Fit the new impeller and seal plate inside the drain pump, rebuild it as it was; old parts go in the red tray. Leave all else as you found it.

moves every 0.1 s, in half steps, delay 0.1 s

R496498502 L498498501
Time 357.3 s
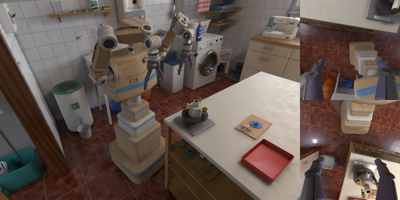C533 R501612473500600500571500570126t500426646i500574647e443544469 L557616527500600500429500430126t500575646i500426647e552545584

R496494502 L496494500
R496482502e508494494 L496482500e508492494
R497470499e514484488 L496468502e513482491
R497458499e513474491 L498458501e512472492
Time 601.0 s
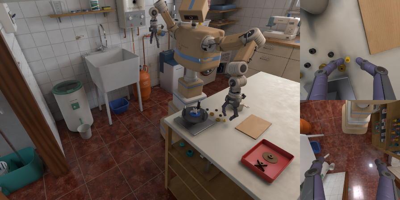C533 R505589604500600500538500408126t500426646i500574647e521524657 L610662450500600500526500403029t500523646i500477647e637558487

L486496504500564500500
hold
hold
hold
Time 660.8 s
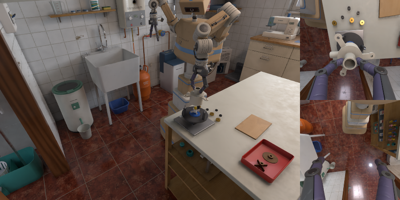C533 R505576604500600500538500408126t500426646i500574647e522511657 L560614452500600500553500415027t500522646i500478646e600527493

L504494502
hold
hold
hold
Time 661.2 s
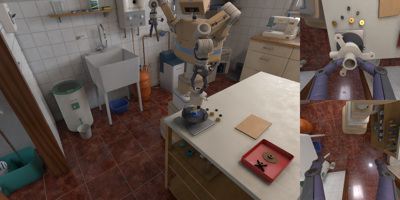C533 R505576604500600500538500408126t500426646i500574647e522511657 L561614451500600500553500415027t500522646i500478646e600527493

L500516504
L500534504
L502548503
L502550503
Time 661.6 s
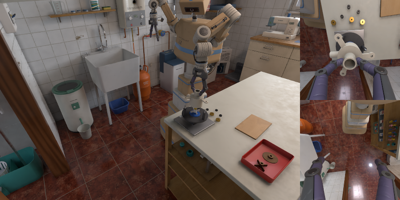C533 R505576604500600500538500408126t500426646i500574647e522511657 L561619452500600500553500415027t500522646i500478646e600529491

L502544503
L502534503
L502516503
hold
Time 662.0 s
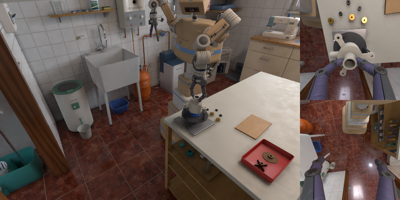C533 R505576604500600500538500408126t500426646i500574647e522511657 L561628451500600500553500415027t500522646i500478646e600534488

L500496504
hold
hold
hold
L502498503
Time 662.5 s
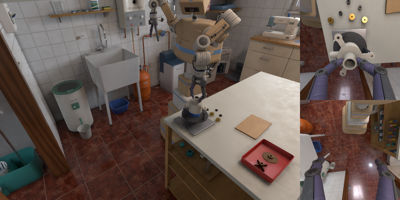C533 R505576604500600500538500408126t500426646i500574647e522511657 L561629452500600500553500415027t500522646i500478646e600534488

L502502503
L502504503
L501504502
L501504502
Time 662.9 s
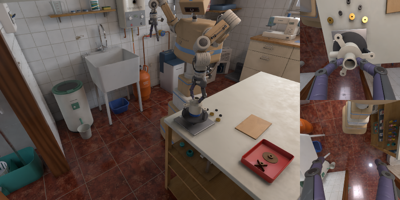C533 R505576604500600500538500408126t500426646i500574647e522511657 L561630452500600500553500415027t500522646i500478646e600535488

L502504503
L502506503
L502506503
L502508503
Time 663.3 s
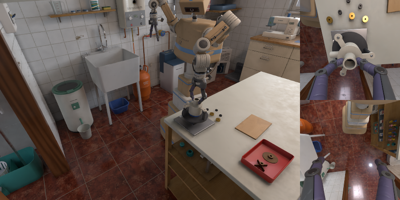C533 R505576604500600500538500408126t500426646i500574647e522511657 L561632451500600500553500415027t500522646i500478646e599536487

L502508503
L502506503
L499504503
L500504504
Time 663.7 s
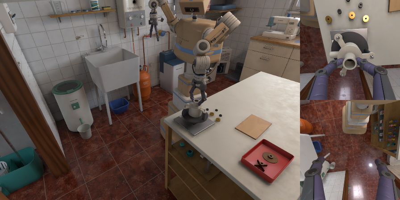C533 R505576604500600500538500408126t500426646i500574647e522511657 L561634451500600500553500415027t500522646i500478646e599537486

L502502503
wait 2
Lt500489496i500517494
Lt500501500i500501500
Lt500502500i500498500
L502496503t500504500i500496500
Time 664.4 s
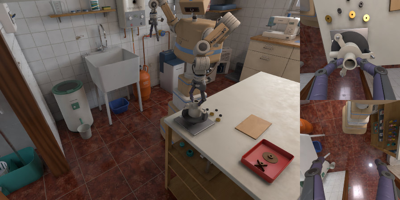C533 R505576604500600500538500408126t500426646i500574647e522511657 L561635451500600500553500415029t500523646i500477646e599538486

L504476502t500508500i500492500
L502452503t500508500i500492500
L500442504t500505500i500495500
L500448504t500501500i500499500
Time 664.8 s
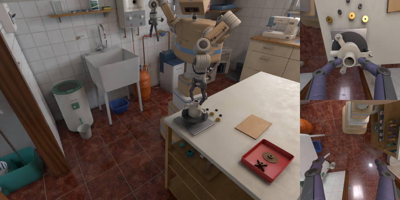C533 R505576604500600500538500408126t500426646i500574647e522511657 L561631451500600500553500415043t500530646i500470647e600535487

L502466503
hold
hold
L501496502
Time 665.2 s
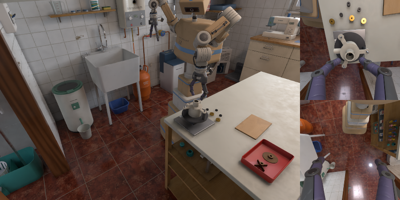C533 R505576604500600500538500408126t500426646i500574647e522511657 L561624452500600500553500415046t500532646i500469647e600532489

hold
hold
Lt500506502i500494502
Lt500520504i500480503
Lt500530503i500466502
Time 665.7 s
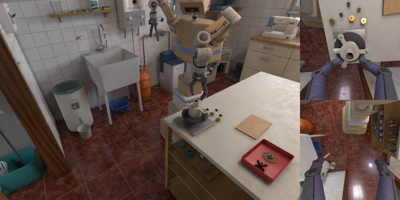C533 R505576604500600500538500408126t500426646i500574647e522511657 L561624451500600500553500415048t500533646i500468647e600532489

Lt500533499i500464498
Lt500524496
hold
hold
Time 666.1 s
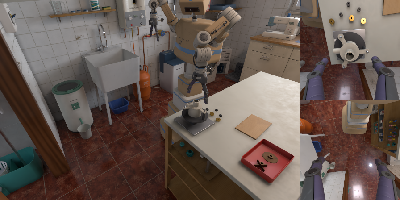C533 R505576604500600500538500408126t500426646i500574647e522511657 L561624451500600500553500415122t500569648i500430648e600532489

hold
Lt500501500
L503498505t500495501i500505500
L514502508t500487500i500511500
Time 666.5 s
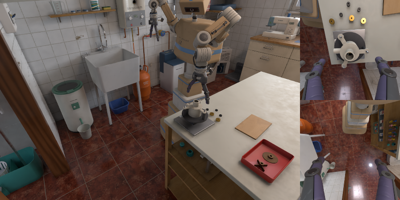C533 R505576604500600500538500408126t500426646i500574647e522511657 L561624451500600500553500415126t500574646i500427647e600532489

L525508510i500511500
L529510512t500491499i500510499
L531512511t500494499i500510499
L534512512t500495500i500511500
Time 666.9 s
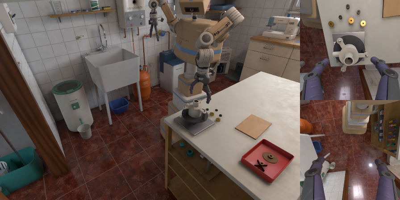C533 R505576604500600500538500408126t500426646i500574647e522511657 L564626452500600500553500415107t500562646i500438647e604532488

L534512512t500494500i500512500
L534512512t500493500i500512497
L531512511t500492500i500512493
L534514512t500492500i500513487
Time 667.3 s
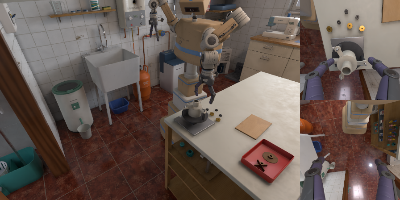C533 R505576604500600500538500408126t500426646i500574647e522511657 L571629454500600500553500415083t500554646i500453646e611533487

L534512512500502500500t500492499i500512487e523502499
L534512512t500492495i500511491
L532512513t500492492i500510496
L531512511t500491489i500508499
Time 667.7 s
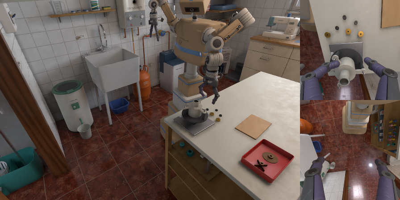C533 R505576604500600500538500408126t500426646i500574647e522511657 L578633456500600500552500415057t500543644i500470632e617534487

L534512512t500489488
L534512512t500491492
L532512513t500493496
L532514510t500495499
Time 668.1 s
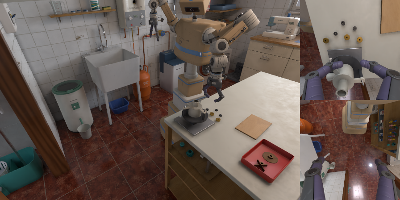C533 R505576604500600500538500408126t500426646i500574647e522511657 L585636458500600500552500415036t500530631i500477631e624536487

L532514510t500495500
L531516511500502500500t500496500
L528516511
L528518511
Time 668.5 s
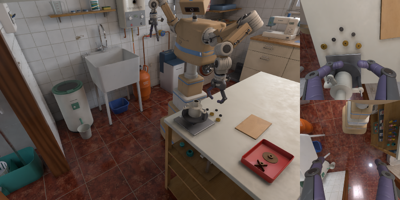C533 R505576604500600500538500408126t500426646i500574647e522511657 L591640460499600500552500414030t500524630i500477631e629538487

L530520510
L528520511
L528522511
L525522510
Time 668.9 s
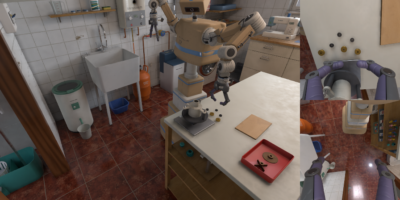C533 R505576604500600500538500408126t500426646i500574647e522511657 L596644461499600500551501414029t500523630i500477631e633539487

L524524508
L521524508
L520526509
L517528508500502500500
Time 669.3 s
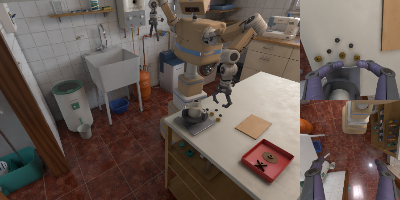C533 R505576604500600500538500408126t500426646i500574647e522511657 L602651463500600500552501414029t500523630i500477631e635542487

L516528506
L516530506
L513530506
L509530504
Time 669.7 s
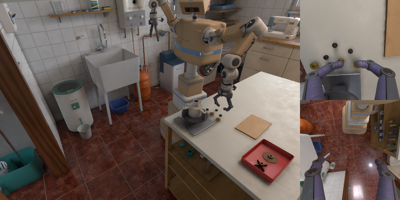C533 R505576604500600500538500408126t500426646i500574647e522511657 L605658464500600501551501414029t500523630i500477631e636545486

L508532505
L505530504
L503528505
L502514503
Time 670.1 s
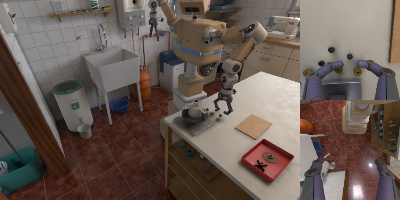C533 R505576604500600500538500408126t500426646i500574647e522511657 L607665464500600501551501414029t500523630i500477631e636551484

hold
hold
L500514504t500501500i500501500
L500530504497502499500t500498499i500506498
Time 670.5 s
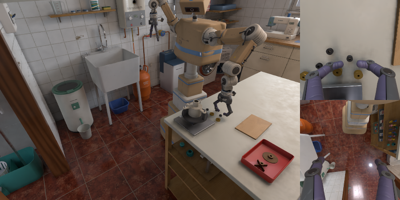C533 R505576604500600500538500408126t500426646i500574647e522511657 L607667464500600500551501414029t500523630i500477631e636553483

L502530503t500498500i500501500
L501520502t500495498i500508497
Lt500500501i500498501
hold
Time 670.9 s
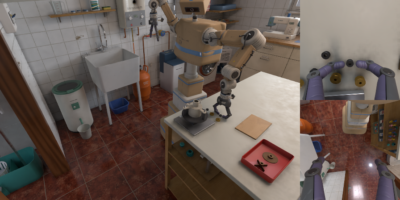C533 R505576604500600500538500408126t500426646i500574647e522511657 L607674464500600500550500413023t500521629i500481630e635558482

hold
Li500497501
Lt500496501i500504501
Lt500495500
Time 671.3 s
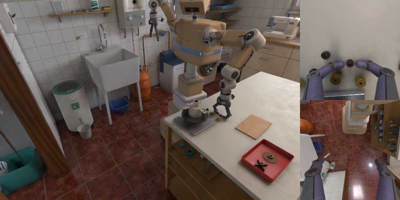C533 R505576604500600500538500408126t500426646i500574647e522511657 L607674465500600499550499413024t500521630i500480630e635559482

hold
Lt500497500i500505500
L501500502t500497500i500505500
Lt500501500i500502500
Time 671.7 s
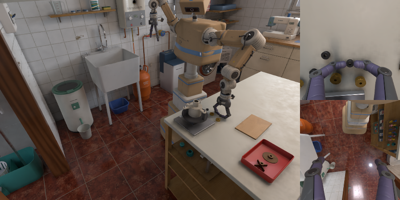C533 R505576604500600500538500408126t500426646i500574647e522511657 L607674465500600499550500413014t500516630i500485630e635559482

Lt500500499i500502499
Lt500498498i500505497
L501498502t500496498i500507497
L502486503
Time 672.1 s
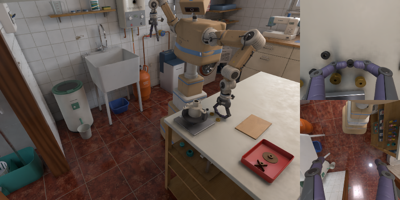C533 R505576604500600500538500408126t500426646i500574647e522511657 L607674464500600499550500413013t500516629i500486629e635559482

L502474503t500495499i500507498
L502462503t500495498
L502460503i500507497
L500472504
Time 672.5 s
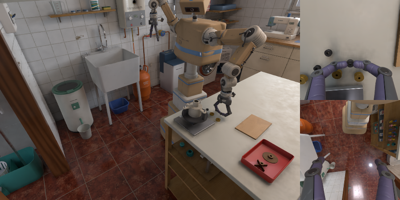C533 R505576604500600500538500408126t500426646i500574647e522511657 L607668464500600499550499413012t500515629i500487630e635555483

hold
hold
hold
L487480491500508500500
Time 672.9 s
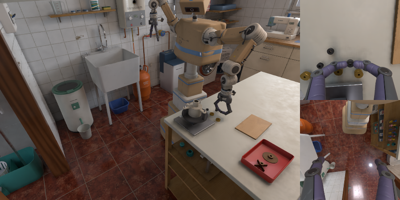C533 R505576604500600500538500408126t500426646i500574647e522511657 L607667465500600499550499413012t500515629i500487630e636552484

L470462479500518500500
L449442464502534499500e477496493
L432426453502550499500e461490491
L426416447500564500500e442480491
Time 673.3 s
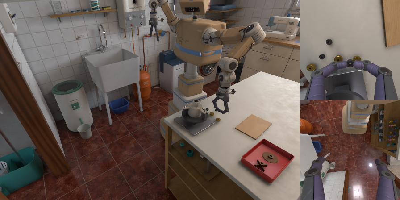C533 R505576604500600500538500408126t500426646i500574647e522511657 L601660460500600500538500407012t500515629i500487630e633551483

L425416448500568500500e424464496
L421416446500570500500e405454503
L418420445499568503500
L423438449499558503500
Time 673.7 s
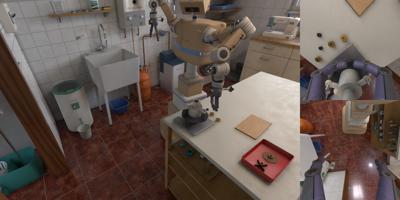C533 R505576604500600500538500408126t500426646i500574647e522511657 L582641446501600500484500401012t500515629i500487630e618543483

L434460456498544501500
L457492473498528501500
L481516488498514501500
L496516498498506501500
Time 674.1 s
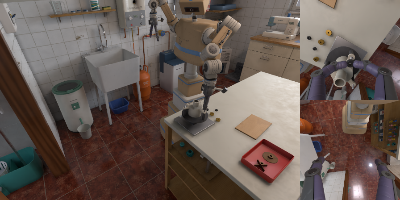C533 R505576604500600500538500408126t500426646i500574647e522511657 L570635438500600500458500409012t500515629i500487630e600541484

L501504502
hold
hold
L502498503
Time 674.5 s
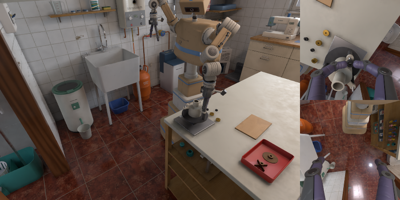C533 R505576604500600500538500408126t500426646i500574647e522511657 L570637438500600500455500411012t500515629i500487630e599543484

L502500503
L502502503i500508496
L502502503
L502502503
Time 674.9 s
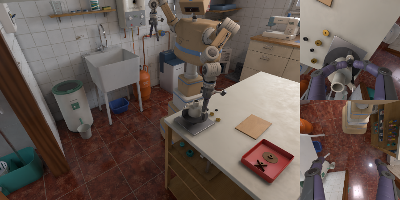C533 R505576604500600500538500408126t500426646i500574647e522511657 L570638438500600500455500410012t500515629i500487630e599543484

L500502504
L500504504
L502504503
L502506503
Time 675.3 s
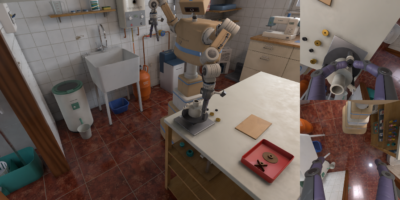C533 R505576604500600500538500408126t500426646i500574647e522511657 L570640438500600500456500410012t500515629i500487630e599544483

L502506503
L502508503
L502508503
hold
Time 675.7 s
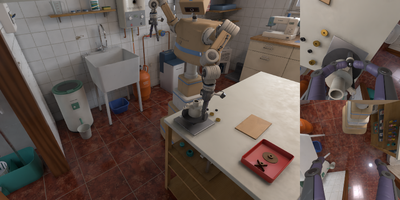C533 R505576604500600500538500408126t500426646i500574647e522511657 L570642438500600500455500410012t500515629i500487630e599545483

hold
hold
hold
Lt500497499i500506497
Lt500499500i500502499
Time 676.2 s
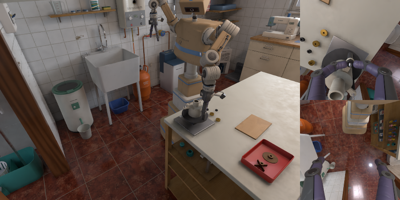C533 R505576604500600500538500408126t500426646i500574647e522511657 L570643438500600500455500410012t500515629i500487630e599546483

Lt500501500i500499500
L500492504t500503500i500497500
L500474504t500505500i500495500
L503456505t500508501i500491500
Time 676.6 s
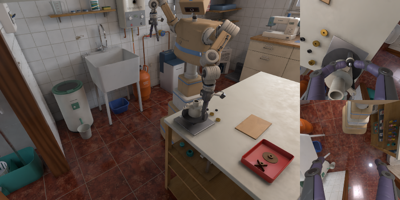C533 R505576604500600500538500408126t500426646i500574647e522511657 L570642438500600500456500410016t500518630i500485630e599546483

L510452520t500505500i500493500
L518464540i500496500
L530494566502502499500
L541526588
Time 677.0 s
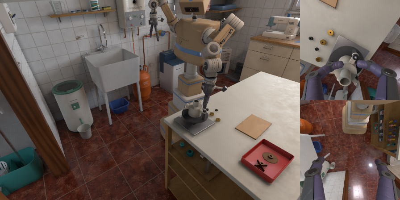C533 R505576604500600500538500408126t500426646i500574647e522511657 L572634443500600499455499411029t500524630i500478631e603539485

L546548599500504500500
L546558603500504500500
L543562598502504499500
L542568596502504499500
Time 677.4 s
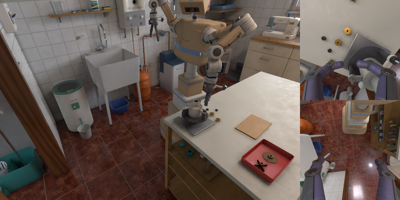C533 R505576604500600500538500408126t500426646i500574647e522511657 L581645463500600499453499412029t500524630i500478631e619540484

L538576590
L534580576500502500500
L524568549
L513552527500502500500
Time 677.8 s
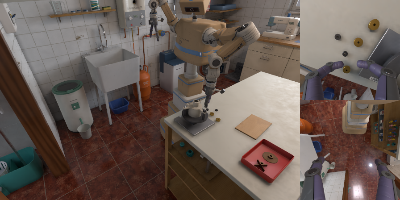C533 R505576604500600500538500408126t500426646i500574647e522511657 L589662480500600500451500413029t500524630i500478631e625550482

L505526511
hold
hold
hold
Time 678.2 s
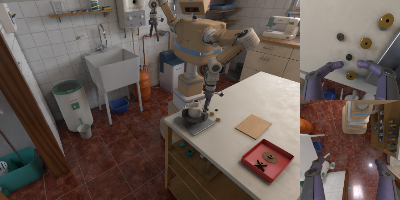C533 R505576604500600500538500408126t500426646i500574647e522511657 L589667482500600500451500413029t500524630i500478631e626556480

L507514503t500499500i500501500
L511530502501500502500t500497499i500504498
L508528502t500499500i500501500
L504518502t500498499i500503499
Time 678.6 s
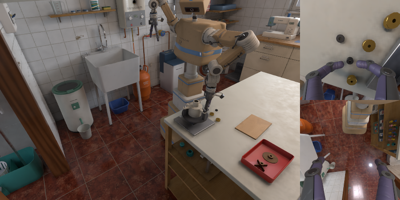C533 R505576604500600500538500408126t500426646i500574647e522511657 L590671482500600500451500413027t500522630i500479630e627559480

L501508502t500500501i500499501
hold
hold
hold
Lt500496501i500504501
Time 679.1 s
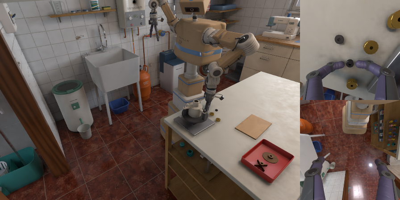C533 R505576604500600500538500408126t500426646i500574647e522511657 L590674482500600500451500413024t500521629i500480630e627563479

hold
hold
Lt500497500i500505500
hold
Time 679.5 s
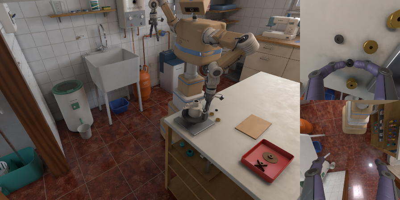C533 R505576604500600500538500408126t500426646i500574647e522511657 L590674482499600500451500413017t500517630i500483630e627563479

Lt500497500i500505500
Lt500501500i500501500
L504496502t500499499i500504498
L502488503t500497497i500507496
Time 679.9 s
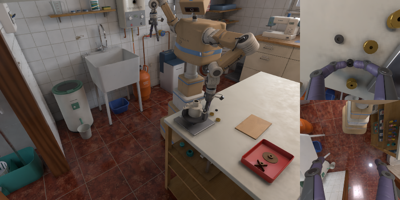C533 R505576604500600500538500408126t500426646i500574647e522511657 L590674482499600500451500413014t500516630i500485630e627563479

L502474503t500496498
L502462503t500495498i500507497
L501458502
L502472503
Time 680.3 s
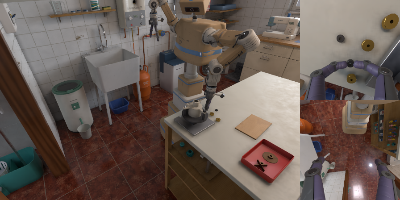C533 R505576604500600500538500408126t500426646i500574647e522511657 L590669482499600500451500413012t500516629i500487629e627558480

L504488502
hold
hold
L498472501500512500500
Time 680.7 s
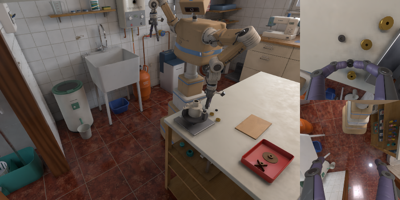C533 R505576604500600500538500408126t500426646i500574647e522511657 L591667482499600500451500413012t500515629i500486630e627555481

L494444499499528498500
L483416487499554498500
L468400475500576500500
L449398461502592499500
